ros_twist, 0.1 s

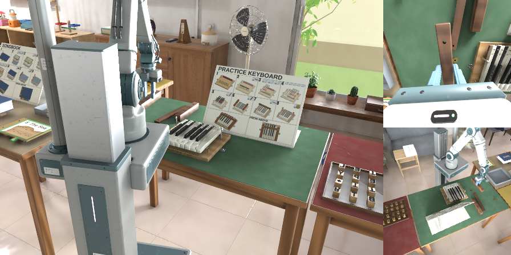R 461 39 925, -1 0 -100, -17 -99 0, 30. Base. Camera -880 -396 1431, 89 16 -43, 18 -98 2

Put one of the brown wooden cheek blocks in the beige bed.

twist: {linear: {x: -0.185, y: -0.188, z: -0.003}, angular: {x: 0.01, y: -0.05, z: -0.18}}
gripper: {position: 0.000}
cmd_vel: {linear: {x: 0.000, y: 0.000}, angular: {z: 0.00}}
